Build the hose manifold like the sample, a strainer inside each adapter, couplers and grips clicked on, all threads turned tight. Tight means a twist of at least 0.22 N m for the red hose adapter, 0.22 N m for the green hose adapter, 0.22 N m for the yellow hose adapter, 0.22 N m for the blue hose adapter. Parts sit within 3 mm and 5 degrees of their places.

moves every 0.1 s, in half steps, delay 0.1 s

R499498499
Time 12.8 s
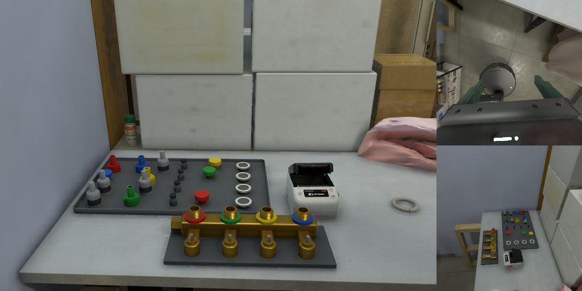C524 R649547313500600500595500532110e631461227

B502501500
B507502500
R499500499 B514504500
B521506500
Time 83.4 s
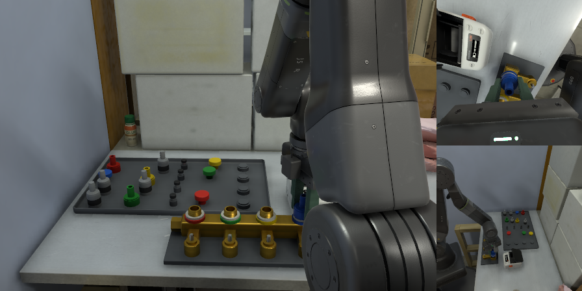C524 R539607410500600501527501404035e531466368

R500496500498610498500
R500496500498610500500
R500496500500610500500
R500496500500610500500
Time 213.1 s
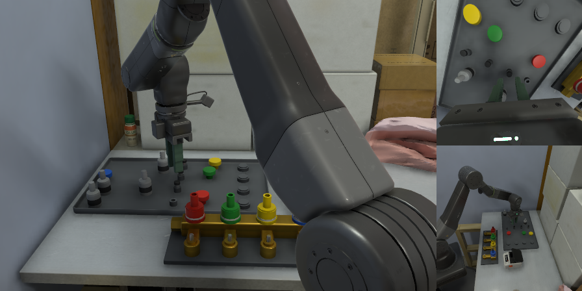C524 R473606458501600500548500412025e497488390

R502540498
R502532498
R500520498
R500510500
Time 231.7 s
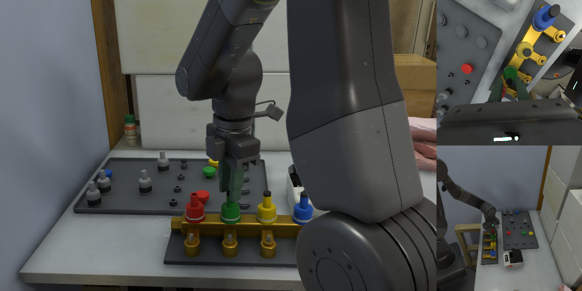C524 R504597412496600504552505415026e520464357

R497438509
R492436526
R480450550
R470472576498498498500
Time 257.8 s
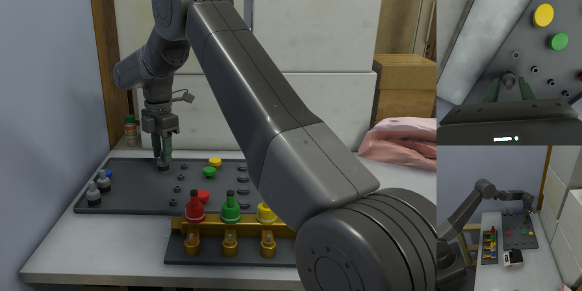C524 R461613485500600500563500422040e490511407

R502526498
hold
R502502498
hold
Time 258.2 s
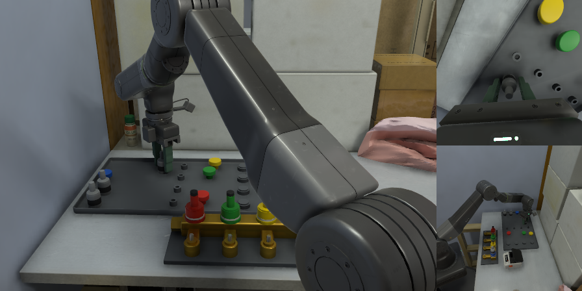C524 R461618484500600500563500422040e489513408

hold
R500498500500500500460
hold
R502498498
R502498498
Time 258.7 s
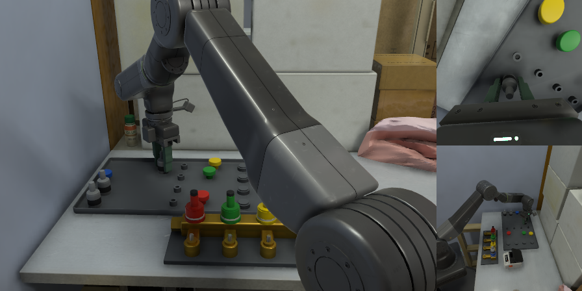C524 R461618485500600500563500422029e489514408

hold
hold
R502494498
R502468498
R502436498
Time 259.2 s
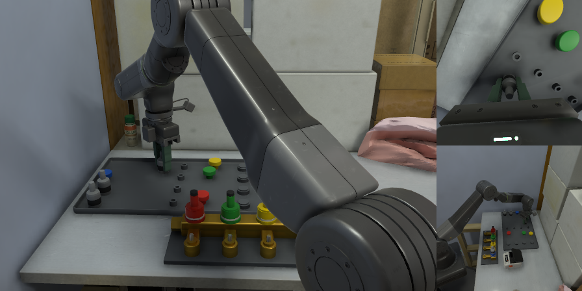C524 R461617484500600500563500422028e489513408

R505408495
R510396488
R524396472
R539410455
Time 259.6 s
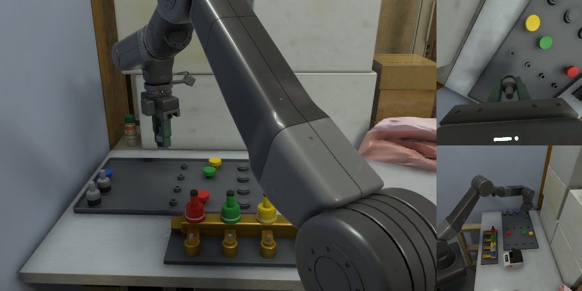C524 R463597483500600500563500422028e492504403

R554436436
R566464422
R571480415
R573484414
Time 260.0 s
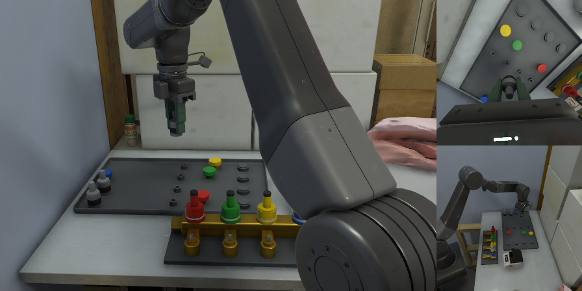C524 R475585468500600501563500422028e501487391

R572486413
R572488413
R572488413
R572488413498502500500
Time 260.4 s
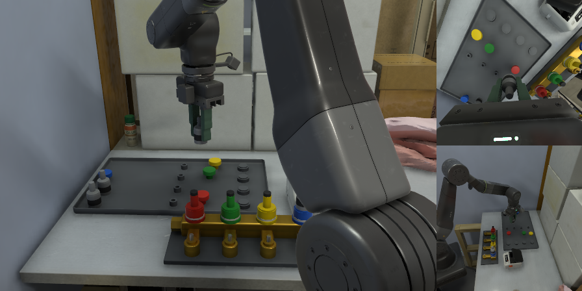C524 R491583449500600501563500422028e511474377

R572488413
R571492415
R571498415
R570502413500500498500
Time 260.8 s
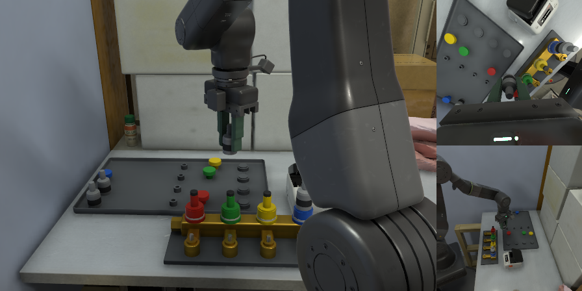C524 R506581430500600500562500422028e522465362

R569514415
R562526424
R542536450
R520540476
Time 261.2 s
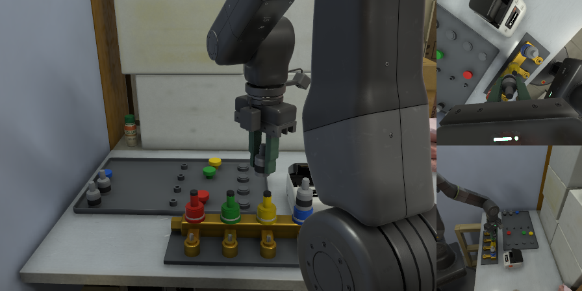C524 R520585413500600500562500422028e529461349

R507528493
R502510498
hold
hold
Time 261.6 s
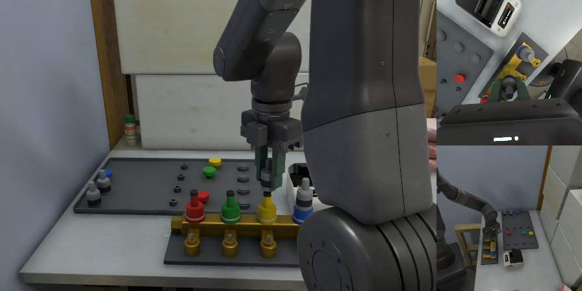C524 R522590411500600500562500422028e529461351

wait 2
R498498500
R498500500
hold
R500500500
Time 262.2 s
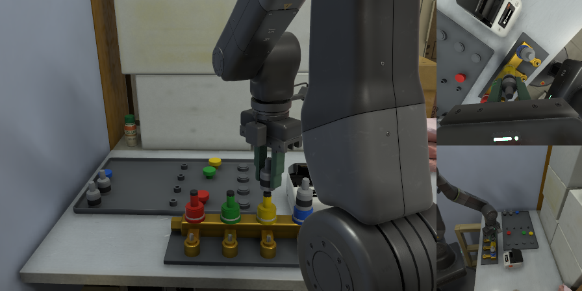C524 R522590411500600500562500422028e529461351

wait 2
R500504498
R500510498
R500514500
R500514500
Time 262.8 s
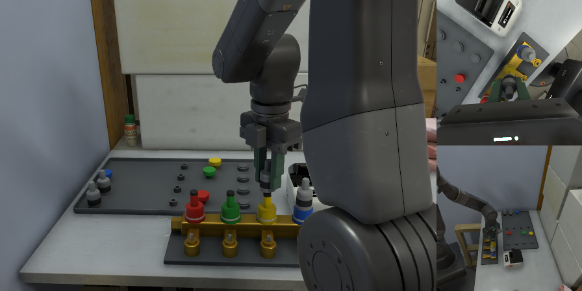C524 R522591411500600500562500422028e528462353

R500516498
R500518498
R502520498
R502520500
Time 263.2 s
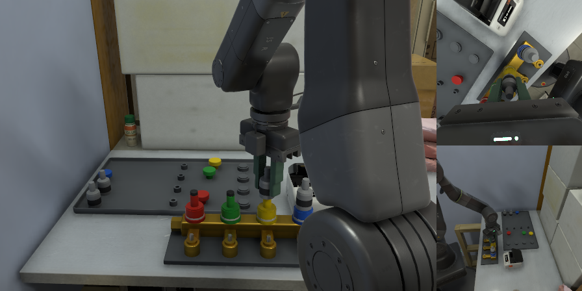C524 R522595411500600500562500422028e527463356

R502530500
R502538500
R502546498
R502552498
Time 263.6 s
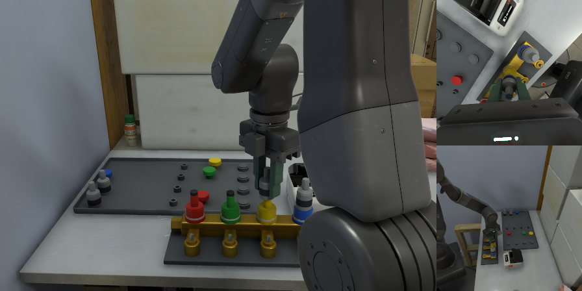C524 R521595411501600500562500422028e526463357

R502556498
R502552498
R502548498
R502546500
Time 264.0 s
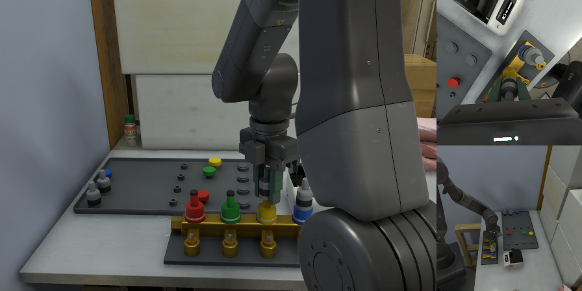C524 R522599411501600500562499422029e525464360

hold
R502538498
hold
R500534498
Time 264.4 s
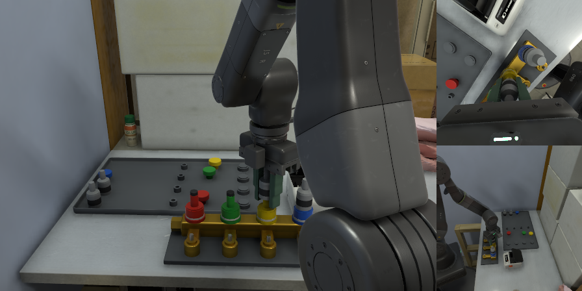C524 R522601411501600500562500422028e524465362

R500524498
R502512498
R502502498
R502494498
R500492500
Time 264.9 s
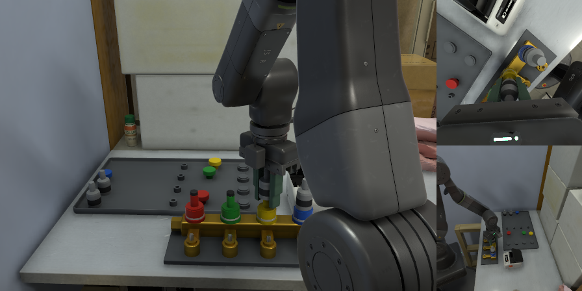C524 R522601411501600500562500422028e525465361

R500494500
hold
hold
R500488500
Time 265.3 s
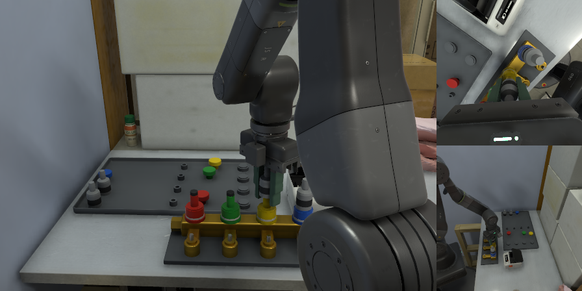C524 R522600411500600500562500422028e525464360

R500478500
R500474498
R500474498
R500474498
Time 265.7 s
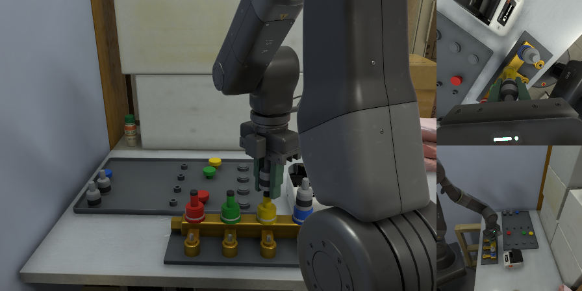C524 R522595411500600500562500422028e526463357

R502478498
R500494500
R500510500
R500520500
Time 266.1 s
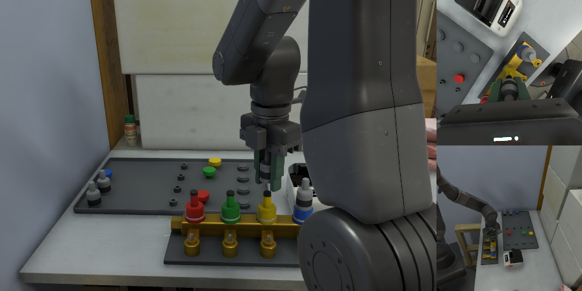C524 R522592411500600500562500422028e528462353

R500520500
R500520498
R502520498
R502520500
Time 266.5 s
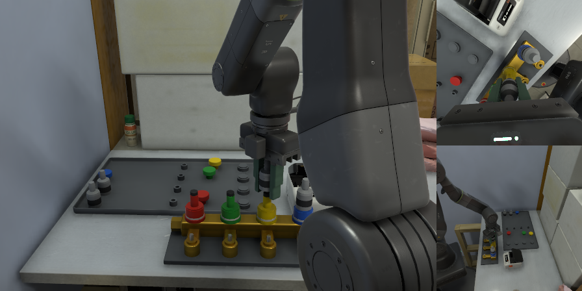C524 R522597411500600500562500422028e526463357

R500520500
R500518498
R500514498
R500514500
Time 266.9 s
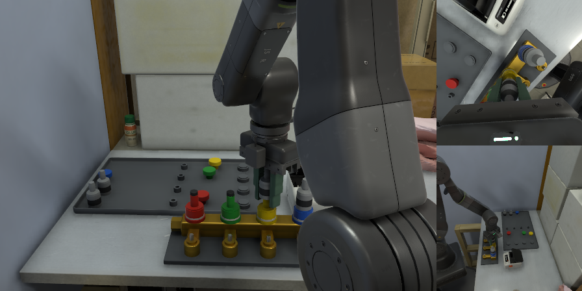C524 R522601411500600500562500422028e525464361

R500514500
R500514500
R500514498
R500520498
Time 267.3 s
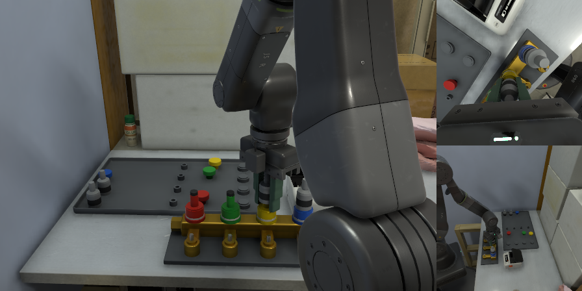C524 R522603411500600500562500422028e524465363

R500526498
hold
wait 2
R500524498
R500510498
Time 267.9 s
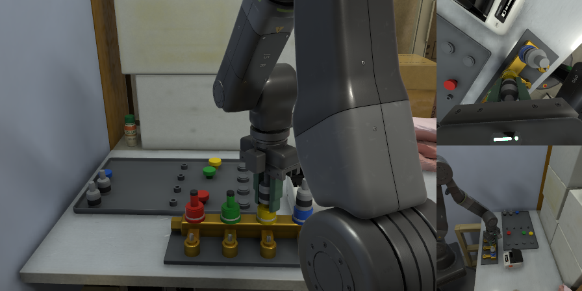C524 R522603411500600501562500422028e523465364

R500494498
R500484498
R500478500
R500486500
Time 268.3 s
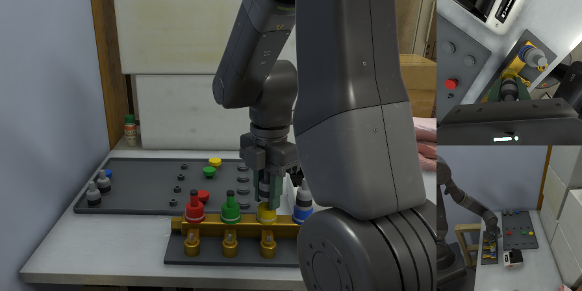C524 R522601411500600500562500422028e524465362

hold
hold
R500488500
R500476498
R502472498
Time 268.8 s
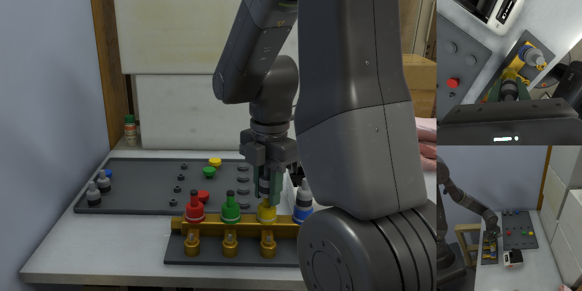C524 R522599412500600500562500422028e525464360

R502474498
R500474500
R500478500
R500494498
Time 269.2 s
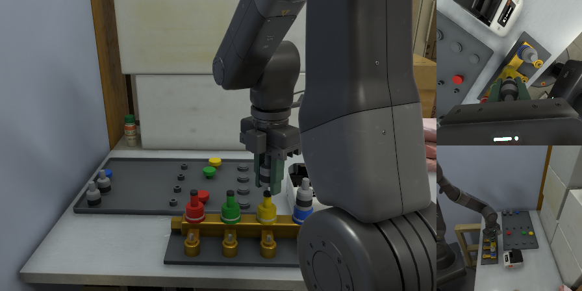C524 R522593411500600500562500422028e528462354

R500510498
R500518500
R500520500
R502520498
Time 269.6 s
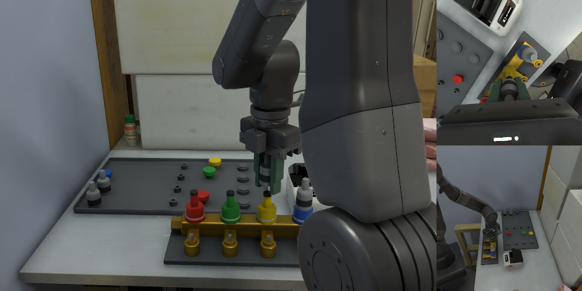C524 R522593411500600500562500422028e527462355

R500520498
R500520500
R500520500
R502518500
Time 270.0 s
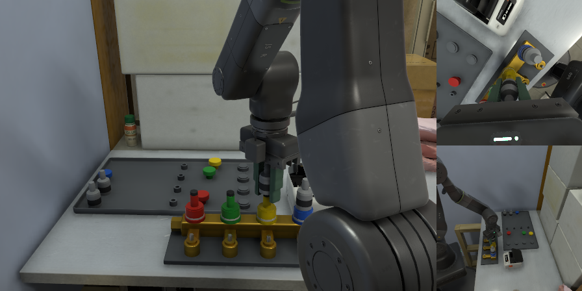C524 R522598411500600500562500422028e525464359

R500516500
R500516498
R500516498
R500514500
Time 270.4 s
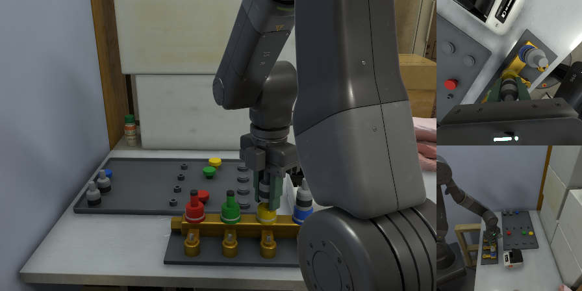C524 R522602411500600500562500422028e524465363

R500518500
R500526500
R500532500
hold
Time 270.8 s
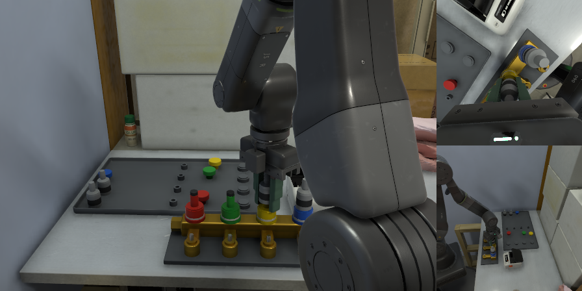C524 R522603411500600501562500422028e523465364

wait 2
R500530500
R500514500
R500496500
R500484500
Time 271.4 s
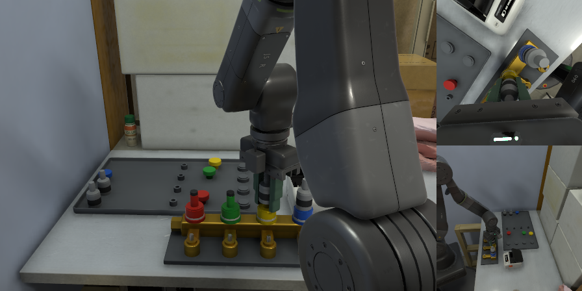C524 R522603411500600500562500422028e524465363

R500478498
R500486498
hold
hold
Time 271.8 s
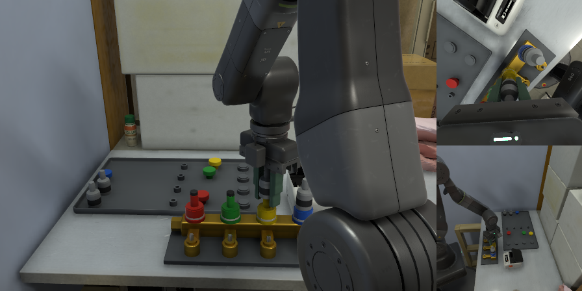C524 R522600411500600500562500422028e525464360

R500488500
R500476500
R502472498
R502474498
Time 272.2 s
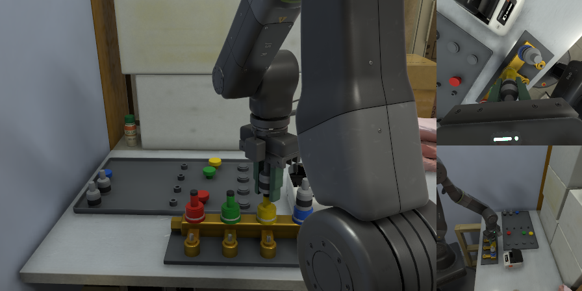C524 R522597411500600500562500422028e526463358

R500474500
R500476500
R500492498
R500510498
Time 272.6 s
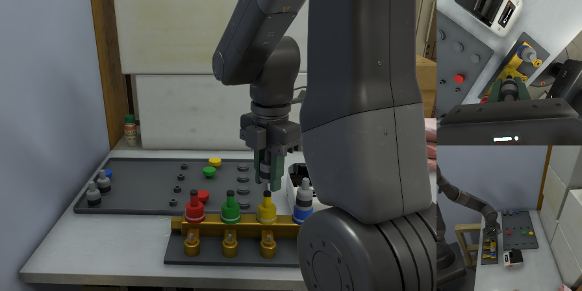C524 R522592411500600500562500422028e528462353

R500520500
R500520500
R502520500
R500520498
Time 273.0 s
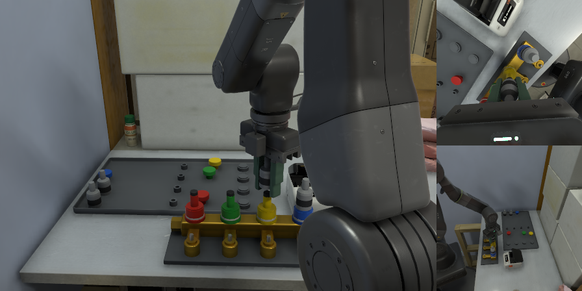C524 R522596411500600500562500422028e527463356

R500520498
R500520498
R502518500
R500516500
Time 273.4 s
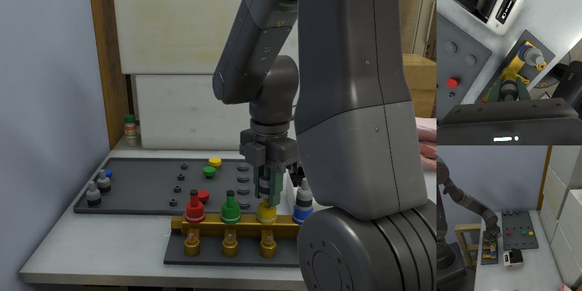C524 R522600411500600500562500422028e525464360

R500516500
R500516498
R500516500
R500520498
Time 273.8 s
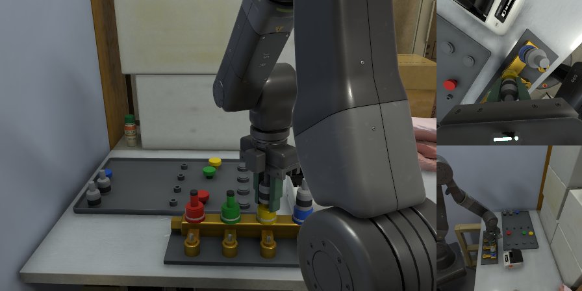C524 R522603411500600500562500422028e524465363

R500528498
R500534498
R500536498
hold
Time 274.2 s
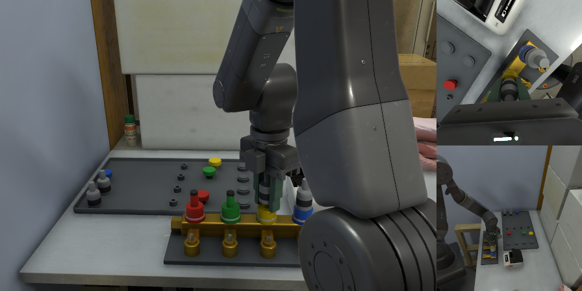C524 R522603411500600501562500422028e523465364

hold
R498502502500500500500
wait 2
R498502502
hold
R500500500
